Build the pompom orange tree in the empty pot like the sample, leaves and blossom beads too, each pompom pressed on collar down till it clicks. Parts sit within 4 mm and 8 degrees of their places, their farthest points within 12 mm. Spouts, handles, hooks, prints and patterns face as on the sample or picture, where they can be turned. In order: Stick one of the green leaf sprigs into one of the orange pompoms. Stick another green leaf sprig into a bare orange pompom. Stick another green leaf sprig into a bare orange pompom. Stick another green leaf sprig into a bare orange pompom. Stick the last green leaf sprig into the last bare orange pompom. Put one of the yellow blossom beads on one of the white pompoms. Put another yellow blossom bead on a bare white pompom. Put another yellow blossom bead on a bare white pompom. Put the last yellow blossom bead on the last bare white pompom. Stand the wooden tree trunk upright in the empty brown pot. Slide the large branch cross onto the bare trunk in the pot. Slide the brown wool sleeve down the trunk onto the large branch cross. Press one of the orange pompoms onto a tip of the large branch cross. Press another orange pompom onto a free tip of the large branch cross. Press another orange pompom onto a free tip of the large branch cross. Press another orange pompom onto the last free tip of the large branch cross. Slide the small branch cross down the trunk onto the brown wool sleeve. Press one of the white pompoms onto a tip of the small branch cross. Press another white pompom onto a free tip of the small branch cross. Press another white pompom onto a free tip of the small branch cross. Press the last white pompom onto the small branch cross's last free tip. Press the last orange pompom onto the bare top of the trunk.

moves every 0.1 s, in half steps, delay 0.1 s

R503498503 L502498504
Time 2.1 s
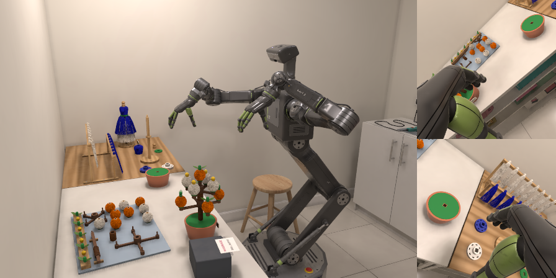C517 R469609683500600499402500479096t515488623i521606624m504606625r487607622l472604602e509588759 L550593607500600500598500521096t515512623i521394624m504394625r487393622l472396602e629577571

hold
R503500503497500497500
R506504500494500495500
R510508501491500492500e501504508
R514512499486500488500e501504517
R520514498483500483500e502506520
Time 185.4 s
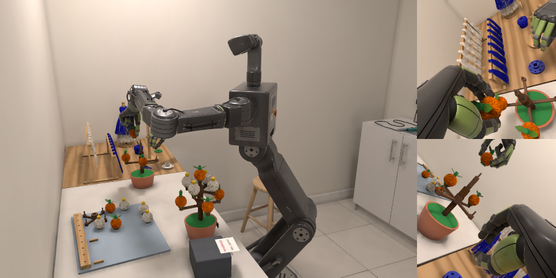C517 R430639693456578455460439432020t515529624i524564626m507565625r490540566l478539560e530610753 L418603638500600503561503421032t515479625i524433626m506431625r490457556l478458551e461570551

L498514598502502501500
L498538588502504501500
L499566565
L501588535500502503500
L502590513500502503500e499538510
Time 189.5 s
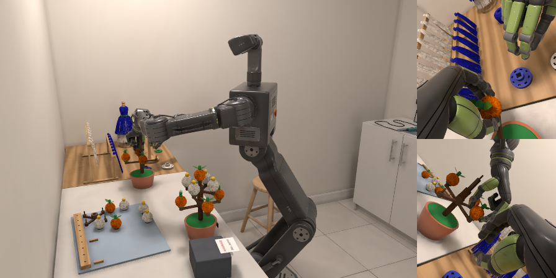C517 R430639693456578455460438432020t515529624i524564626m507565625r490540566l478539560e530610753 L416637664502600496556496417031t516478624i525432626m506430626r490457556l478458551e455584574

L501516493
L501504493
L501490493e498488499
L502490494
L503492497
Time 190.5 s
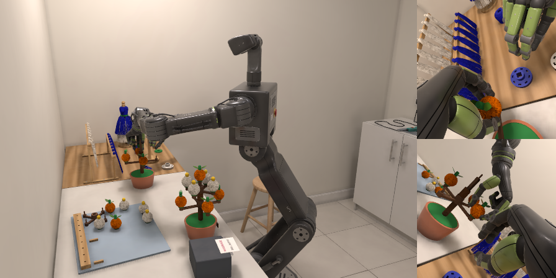C517 R430639693456578455460439432020t515529624i524564626m507565625r490540566l478539560e530610752 L416635663503600496556495417031t516478624i525433626m505431626r490457556l478458551e454583573

L500496497t500501500i500499500m500499500
L500492497t500503500i500497500m499497500
L500470500t500504499i500495500m500495500
L502444501t499514499i500481499m500483499r500500503l501502502
L500414503t499516499i499480499m501482499r500501503l500501503
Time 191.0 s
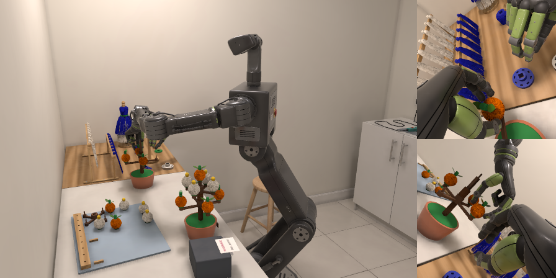C517 R430639693456578455460439432020t515529624i524564626m507565625r490540566l478539560e530610752 L416631663503600496556495417040t516483624i525428626m505427626r490457556l478458551e454582573

L500398500t499511500i499486499m501487499r500502507l501502506
L496398480500496500500r500501503l500501504e498452490
L493412452500492500500i499500500m501500500r500500502e507454467
L488436421503488500500t500499500r500500502l500500502
L485464403503484500500r500500503
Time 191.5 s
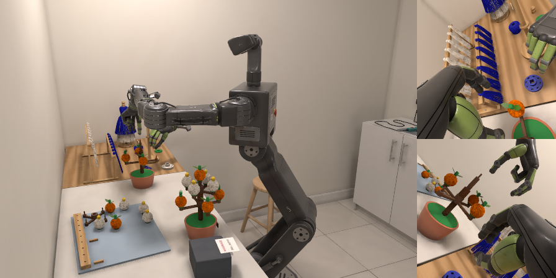C517 R430639693456578455460438432020t515529624i524564626m507565625r490540566l478539560e530610753 L414607657502600496559496419070t515496624i524411625m506411625r490459562l478460556e454570570

L485494398502484501500r500500502
L486524399500484500500r500500502l500500502
L487544405500484500500
L489552409502484501500e536520433
L490556410502484501500r500501501
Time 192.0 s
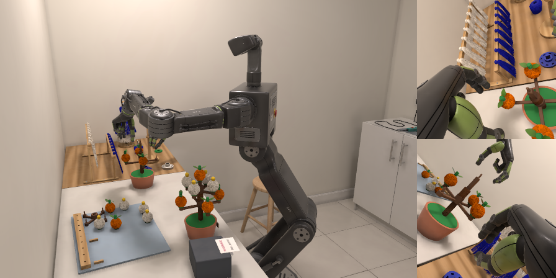C517 R430639693456578455460439432020t515529624i524564626m507565625r490540566l478539560e530610753 L410611631502600499571497429069t515495624i524411625m506411625r490459565l478460559e462573550

L489558409499486502500
L489560409500486500500
L489556412502484501500
L489556412502484501500
L489556412500486500500
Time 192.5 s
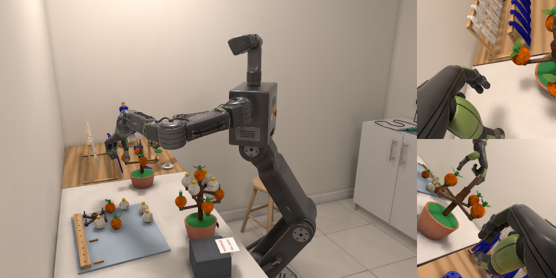C517 R430639693456578455460439432020t515529624i524564626m507565625r490540566l478539560e530610752 L406627607502600500580499440069t515495624i524411625m506411625r490460566l478460560e473578535

L489556412499484502500
L489556412500484503500
L490556410502484501500e529502475
L490554413502486501500
L492544430502488501500
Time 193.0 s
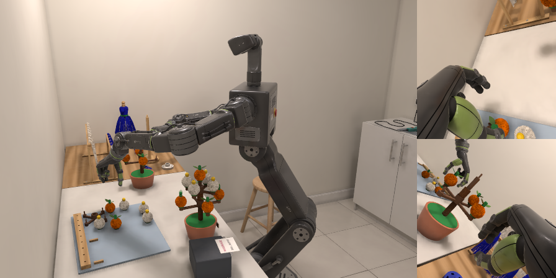C517 R430639693456578455460439432020t515529624i524564626m507565625r490540566l478539560e530610752 L403643582501600502588500452069t515495624i524411625m506411625r490460566l478460560e482580526

L494534448500490500500
L498516472
hold
hold
L503496503
hold
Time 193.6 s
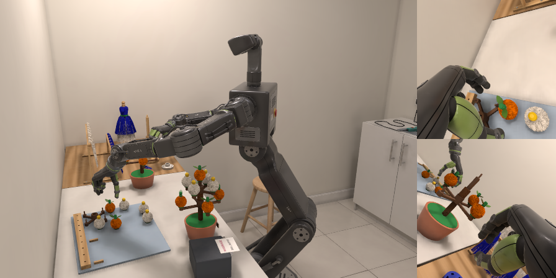C517 R430639693456578455460439432020t515529624i524564626m507565625r490540566l478539560e530610752 L401650573501600502590500457069t515495624i524411625m506411625r490460566l478460560e485581524

hold
hold
L503496503
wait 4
Le496488502
Le492480503
L502496504e490480505
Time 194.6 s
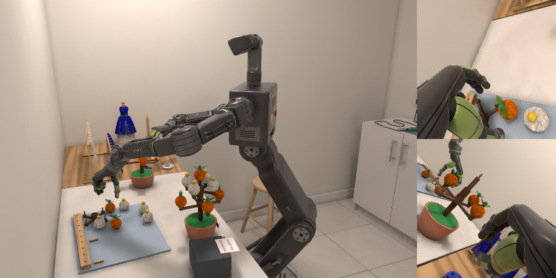C517 R430639693456578455460439432020t515529624i524564626m507565625r490540566l478539560e530610752 L401650573501600502590500457069t515495624i524411625m506411625r490460566l478460560e485580524

Le490480505
L502496501
Le492482503
L503496500499500502500
hold
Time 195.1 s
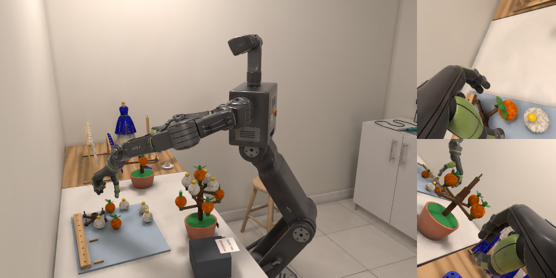C517 R430639693456578455460439432020t515529624i524564626m507565625r490540566l478539560e530610752 L401650573501600502591500457069t515495624i524411625m506411625r490460566l478460560e483575524

hold
L503522505t500495500i500504500m500504500
L502546510t500493500i500506500m500505500
L501554511m500505500
L499550510t500494500i500506500m500505500
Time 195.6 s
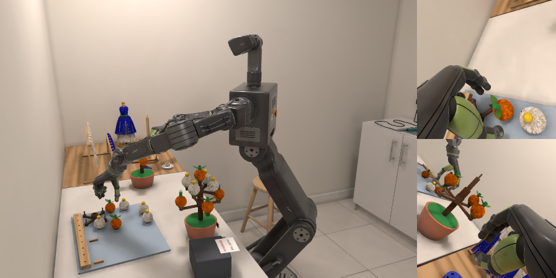C517 R430639693456578455460439432020t515529624i524564626m507565625r490540566l478539560e530610753 L401656574501600502590500457060t515490624i524416625m506415625r490460566l478460560e482576526

L503542508t500495500i500505500m500505500
L505532507t500495500i500505500m500505500
L505516504t500496500i500505500m500505500
Lt500497500i500505500m500505500
L503498500t500497500i500505500m500505500
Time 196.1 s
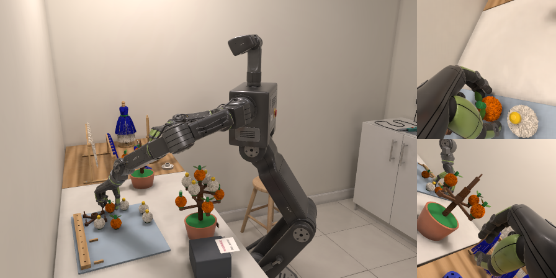C517 R430639693456578455460439432020t515529624i524564626m507565625r490540566l478539560e530610753 L401665576501600502590500457045t515483624i524423625m506423625r490460566l478460560e478580529

Lt500497500i500505500m500505500
Lt500497500i500504500m500505500
Lt500496500i500504500m500505500
Li500504500m500505500
L502496501t500501500i500504500m500499500
Lt500499500i500499500m500501500
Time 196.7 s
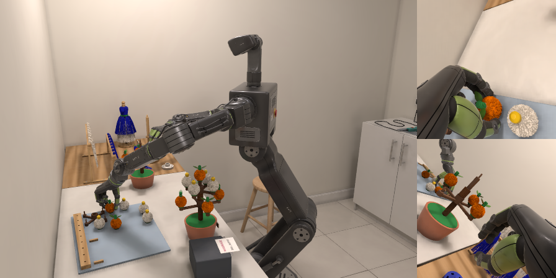C517 R430639693456578455460439432020t515529624i524564626m507565625r490540566l478539560e530610753 L401665576500600502591500457035t515480624i524431625m506430626r490460566l478460560e479580529

Lt501488498i499504499m500505498r500500499l501500499
Lt502477495i499508498m499510497r500500497l501500497
Lt501480496i499510498
L502494501t501481495i499511497m500511496r500500497
L502478501t501481495i499512497m500512496r500500497l501500498
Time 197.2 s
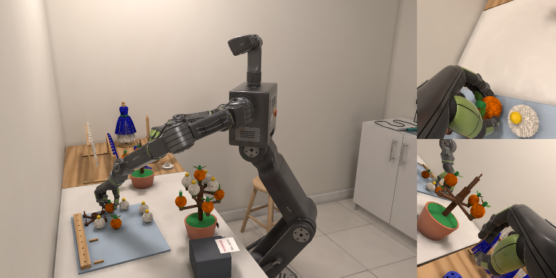C517 R430639693456578455460439432020t515529624i524564626m507565625r490540566l478539560e530610753 L401665575500600502591500458030t516477624i524432625m506431625r490460563l479460557e478580529

L506460502500502500500t501480495l501500498
L519446511500510500500r500500497l500500498
L535438524500518500500r500500497l500500498
L554436538500524500500e523478480
L571438550500528500500t503479494i499510497m499510497r500499498l500499498
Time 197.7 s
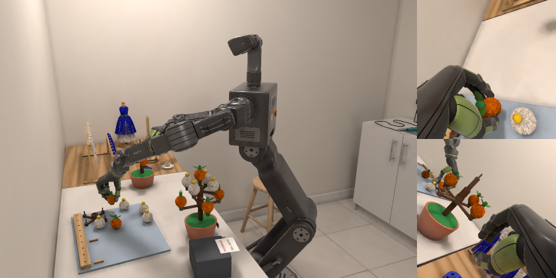C517 R430639693456578455460439432020t515529624i524564626m507565625r490540566l478539560e530610753 L405655578500600502587501451026t515475624i524435625m506434624r490460560l479460554e482577525

L577438555500530500500t503476493i498511497m499511496l500499498
L577440555498532499500t503474491i498513496m499513495r500499498
L578438553498532499500m500513495r499499499l500499499
L577438555500530500500l500499499
L578438556500530500500t503473491r499499499
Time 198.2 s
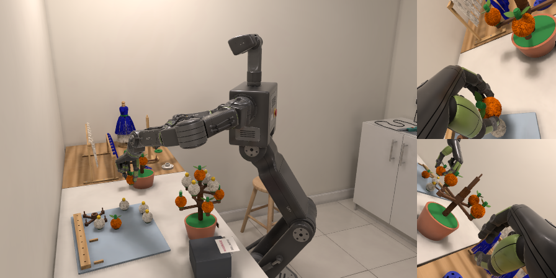C517 R430639693456578455460439432020t515529624i524564626m507565625r490540566l478539560e530610752 L424639591500600501570500429028t515476624i523434625m506433625r490459557l478459552e490573520

L576440559498532499500
L568446571498534499500
L558456583500536497500t503471491i498513496r500498499e459484526
L539472596500538497500e435480545
L520488606500538500500e419480567
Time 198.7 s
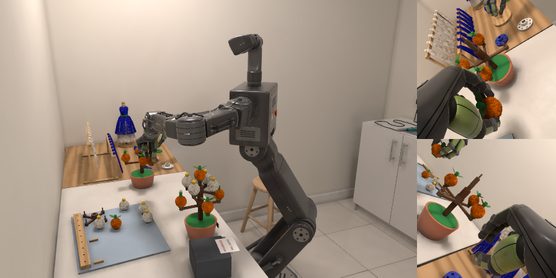C517 R430639693456578455460439432020t515529624i524564626m507565625r490540566l478539560e530610752 L443625609500600500546499411030t515478624i524434625m506432625r490458556l478458551e488570521

L502504609500534500500e413486583
L489512609500532500500e416492592
L484516608500530500500
L485518603500528500500
L487516586501524498500
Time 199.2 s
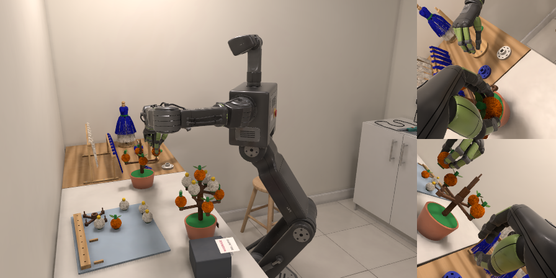C517 R430639693456578455460439432020t515529624i524564626m507565625r490540566l478539560e530610752 L442627640501600498512498401030t515478624i524433625m506432625r490457556l478458551e463567549

L489512565503520500500
L496506536502510501500
hold
hold
hold
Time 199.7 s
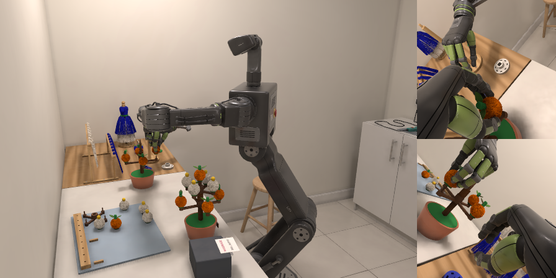C517 R430639693456578455460439432020t515529624i524564626m507565625r490540566l478539560e530610753 L440629652501600498501498400030t515478624i524433625m506432625r490457556l478458551e458569558

hold
hold
L501498498
L500498497
hold
hold
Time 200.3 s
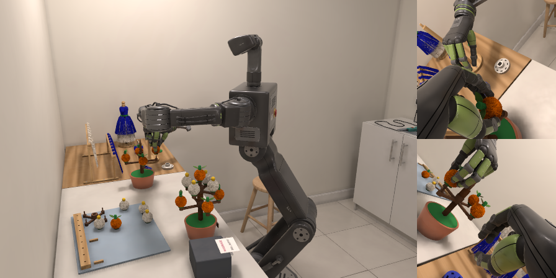C517 R430639693456578455460439432020t515529624i524564626m507565625r490540566l478539560e530610753 L439629651501600498501498400030t515478624i524433625m506432625r490457556l478458551e458570557

hold
L504502495503504503500
L505506494505506504500
L504508495
L501510498
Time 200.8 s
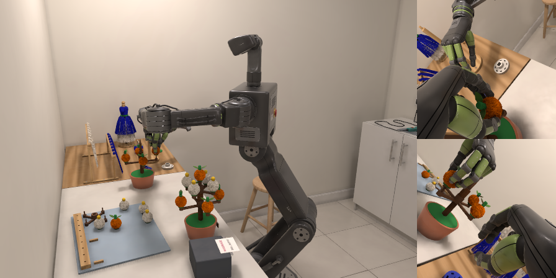C517 R430639693456578455460439432020t515529624i524564626m507565625r490540566l478539560e530610753 L440630651499600500499500400030t515478624i524433625m506432625r490457556l478458551e459571556

L501516498
L503520500
L501520498
L501520498
L503520497t501471491
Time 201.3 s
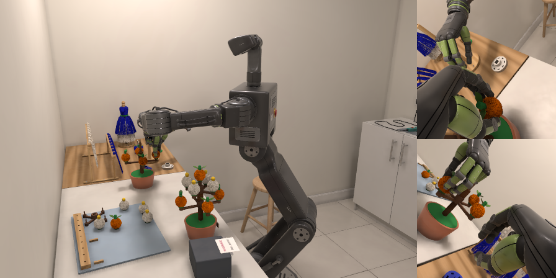C517 R430639693456578455460439432020t515529624i524564626m507565625r490540566l478539560e530610753 L440635651499600500498500400030t516478624i524433625m506432625r490457556l478458551e459573556

L501524496499500502500e498504506
hold
hold
L495502496
L495490496
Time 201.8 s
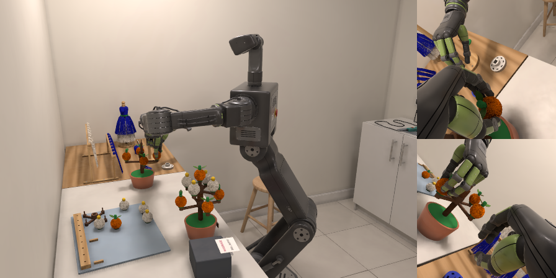C517 R430639693456578455460438432020t515529624i524564626m507565625r490540566l478539560e530610752 L440636651498600500498500400031t516478624i524433625m506431625r490457556l478458551e459573557

L498490496
hold
Lt502471491
hold
hold
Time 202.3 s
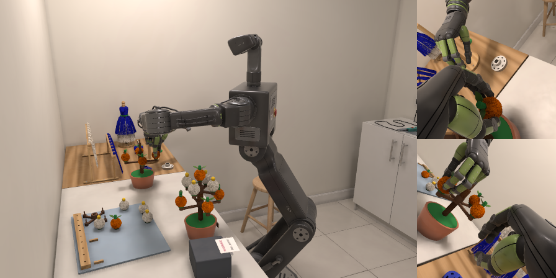C517 R430639693456578455460439432020t515529624i524564626m507565625r490540566l478539560e530610752 L440635651499600500498500400030t515478624i524433625m506431625r490457556l478458551e459572556

hold
L500498500
Lt501485497i499507499m500508498
Lt499500500i500501500m500501500
L503498497t500502500i500498500m500498500
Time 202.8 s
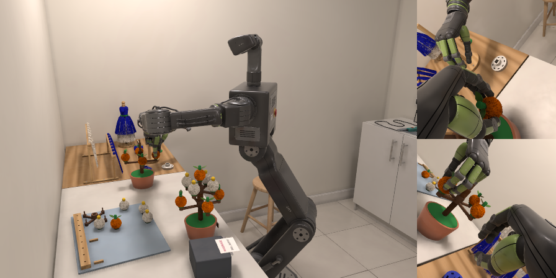C517 R430639693456578455460439432020t515529624i524564626m507565625r490540566l478539560e530610752 L440635651499600500498500400032t515479624i524432626m506431626r490457556l478458551e459572556

Lt500504500i500496500m500496500
L503482497t500508499i500488499m500489499r500501502l500501501
L504456498t500511499i500486499m500486499r500504503l500500503
L499432492500494500500t500507500i500490500m500491500r500501505l500501503
L494422479500484500500t500502500m500497500r500501504l501502506
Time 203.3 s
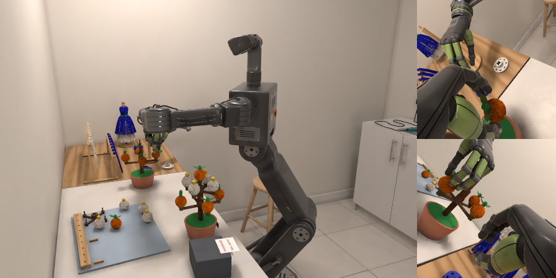C517 R430639693456578455460439432020t515529624i524564626m507565625r490540566l478539560e530610752 L440629650498600500499500400054t515489624i524420625m506418625r490459558l478459553e459571555

L486420467500474500500r500500507e519456469
L480426456500468500500r500501505l500500503
L476434451500464500500r500500504l500500502
L475442450500462500500
L473452448500462500500r500500501
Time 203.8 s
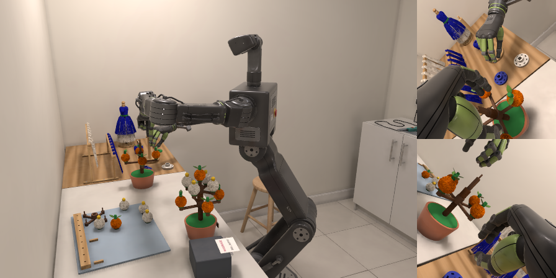C517 R430639693456578455460439432020t515529624i524564626m507565625r490540566l478539560e530610752 L434609638498600500530500405056t515489624i524417626m506418625r490460566l478461559e466560544

L475466447500462500500l501500501
L473484445500462500500
L471498444500464500500e523498470
L471514441500464500500e523504470
L471528438500462500500e523512470
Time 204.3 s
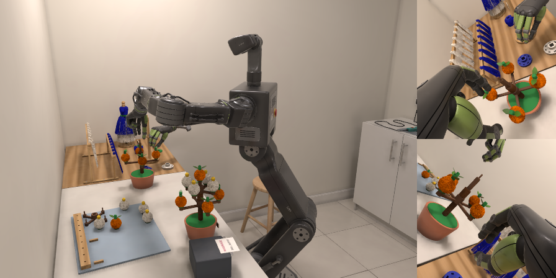C517 R430639693456578455460439432020t515529624i524564626m507565625r490540566l478539560e530610752 L426605625499600500558501419056t515489624i524417626m506418625r490460566l479461560e472559537

L470540437500462500500e521514476
L468544436500462500500e518516479
L468544436500462500500
L470544437500464500500
L470546437499464502500
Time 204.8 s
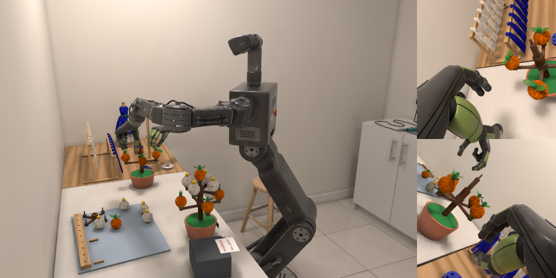C517 R430639693456578455460439432020t515529624i524564626m507565625r490540566l478539560e530610752 L418616608500600501583501444056t515489624i524417626m506418625r490460566l479461560e478563530

L470544437499462502500
L470544437500462500500
L470544437500462500500
L468544439500462500500
L468542439500462500500
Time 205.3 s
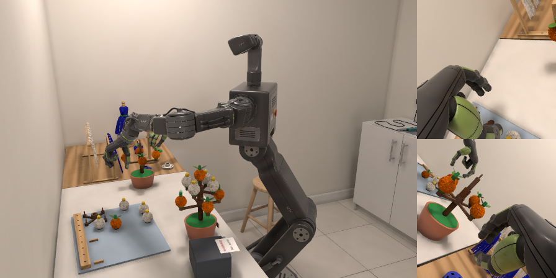C517 R430639693456578455460439432020t515529624i524564626m507565625r490540566l478539560e530610752 L408629591499600501597501476056t515489624i524417626m506418625r490460566l479461560e481568527

L470542440500464500500
L470544440502464501500e491508508
L470544440502462501500e489506509
L470542440500462500500e484510513
L471544438500462500500e484512515
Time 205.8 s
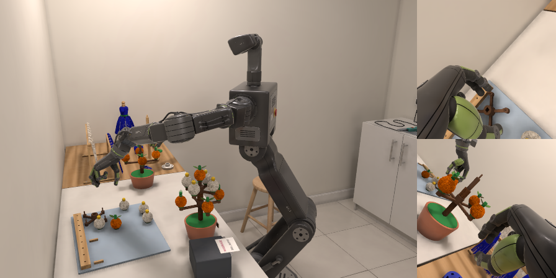C517 R430639693456578455460439432020t515529624i524564626m507565625r490540566l478539560e530610752 L399642574500600502599500511056t515489624i524417626m506418625r490460566l479461560e480571527

L470542440500464500500
L473538445499468502500
L478530455499472502500
L488518471502480501500
L496506489
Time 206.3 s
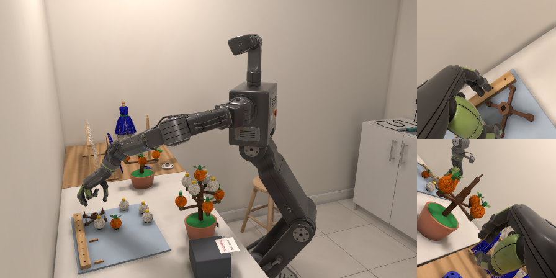C517 R430639693456578455460439432020t515529624i524564626m507565625r490540566l478539560e530610752 L391653559499600502591500541056t515489624i524417626m506418625r490460566l479461560e475575532

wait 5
L503496503
hold
L503496503
hold
hold
L500518503t500494501i500505500m500505500
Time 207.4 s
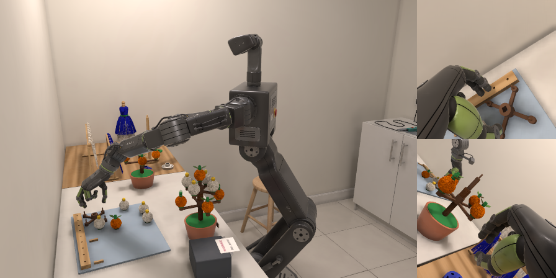C517 R430639693456578455460439432020t515529624i524564626m507565625r490540566l478539560e530610752 L391653559499600502591500542056t515489624i524417626m506418625r490460566l479461560e475575532

L498538506498500499500
L496546507i500505500m500505500
L496540507t500496500i500505500m500505500
L498536506t500496500i500505500m500505500
L500528506t500496500i500506500m500505500
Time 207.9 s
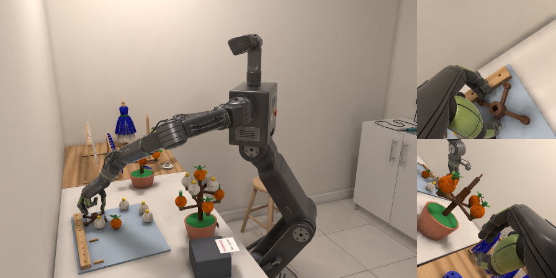C517 R430639693456578455460439432020t515529624i524564626m507565625r490540566l478539560e530610752 L390662560500600502591499542044t515483625i524423626m506424625r490460566l479461560e472579535

L503516503t500496500i500506500m500505500
L502502501t500495500i500506500m500505500
Lt500495500i500506500m500505500
Lt500495500i500506500m500505500
Lt500495500i500506500m500505500
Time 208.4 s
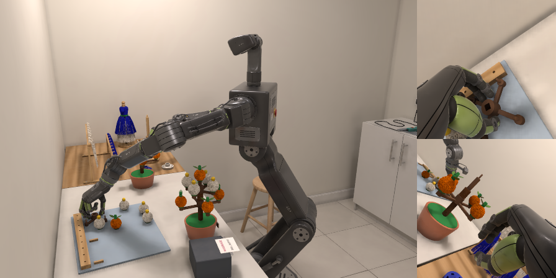C517 R430639693456578455460439432020t515529624i524564626m507565625r490540566l478539560e530610752 L389666561500600502591499542029t515476625i524433626m506432625r490460566l479461560e471581537

Lt500494500i500506500m500505500
Lt500494500i500506500m500505500
Lt500497499i500502499m500501499
Lt500492497i499503498m500503498r500500499l500500499
Lt501486496i499505498m500505498r500500497l500500497
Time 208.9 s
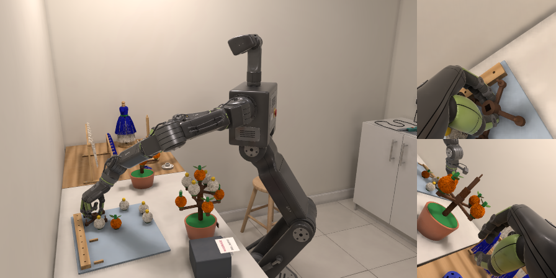C517 R430639693456578455460439432020t515529624i524564626m507565625r490540566l478539560e530610752 L389666561500600502591500542020t515473625i524439626m506436626r490460566l479461560e471581537

Lt501484495i498507498m499507497
L502496501r500500497
L502492501i498508498m499508497r500500497l501499498
L502478501l501499498
L503460503t501486496r500500497l501499498e502480494
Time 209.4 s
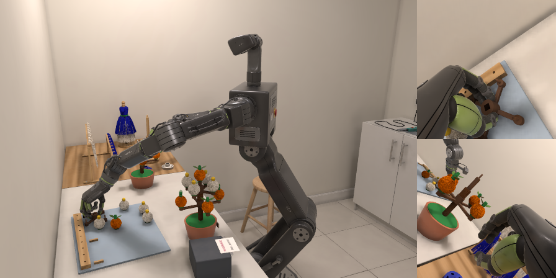C517 R430639693456578455460439432020t515529624i524564626m507565625r490540566l478539560e530610752 L389666561500600502591499542018t515471624i523439626m506436625r490460562l479460556e471581537

L508446515i499508497r500500497l500500498e504472493
L517438533500502500500
L526434556r500499497l500500498
L530430573500504500500
L532432580
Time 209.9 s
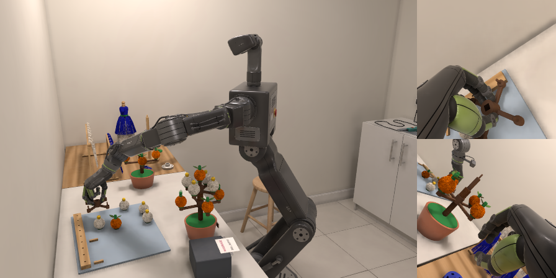C517 R430639693456578455460439432020t515529624i524564626m507565625r490540566l478539560e530610752 L393651570499600502591500541018t515471624i524439625m506436625r490460558l479460553e472574535

L533432581500504500500r500499499l500499499
L533432581498504499500e485470521
L533432581498504499500
L535432580500504500500r499499499l500499499
L535430582500504500500
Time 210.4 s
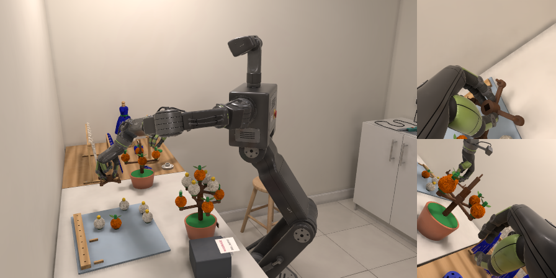C517 R430639693456578455460439432020t515529624i524564626m507565625r490540566l478539560e530610753 L401633591499600501593500537018t515471624i524439625m506436625r490458557l478459552e469567540

L533432581500504500500
L535432580
L535432580501504498500e475464547
L535432582e476460553
L535436582500504500500e476464559
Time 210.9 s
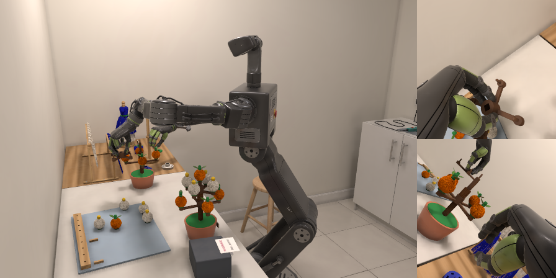C517 R430639693456578455460439432020t515529624i524564626m507565625r490540566l478539560e530610753 L409617610499600501594500535018t515471624i524439625m506436625r490458556l478458551e464561548

L538448585498504499500e477474564
L540466592500504500500e476478574
L541490593500504500500e478486578
L535504580e481494571
L527510560501502498500
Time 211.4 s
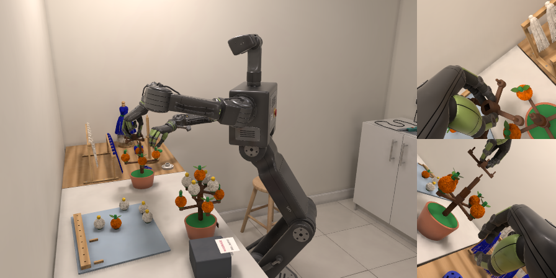C517 R430639693456578455460439432020t515529624i524564626m507565625r490540566l478539560e530610752 L419606634499600500595501531018t515471624i524439625m506436625r490458556l478458551e458553566

L515506531
L506502508
hold
hold
hold
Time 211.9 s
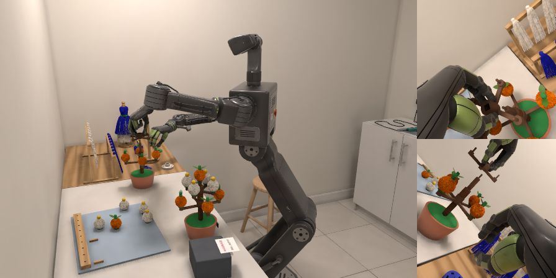C517 R430639693456578455460439432020t515529624i524564626m507565625r490540566l478539560e530610752 L422608642500600500595500531018t515471624i524439625m506436625r490458556l478458551e456553574

hold
L500498497
L501498496
hold
L503498497
hold
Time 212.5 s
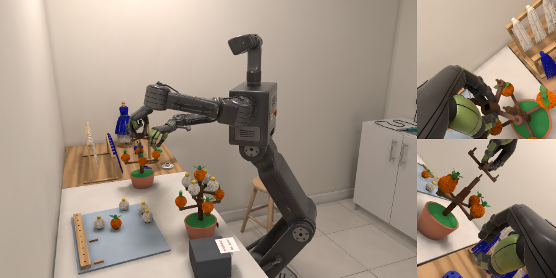C517 R430639693456578455460439432020t515529624i524564626m507565625r490540566l478539560e530610752 L422608642500600501595500530018t515471624i524439625m506436625r490458556l478458551e456553573

hold
L499504510500502503500
L497508519
L499508517500500503500
L499506510
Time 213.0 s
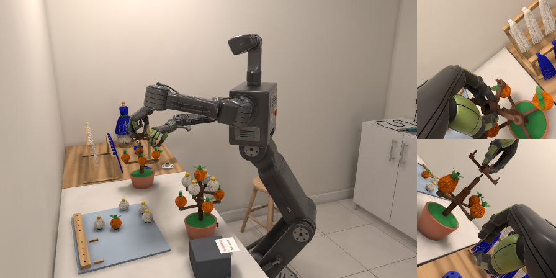C517 R430639693456578455460439432020t515529624i524564626m507565625r490540566l478539560e530610752 L421609644498600501595501530018t515471624i524439625m506436625r490458556l478458551e456554575

L502510504
L503514500
L503518497
L501518498
L501516498
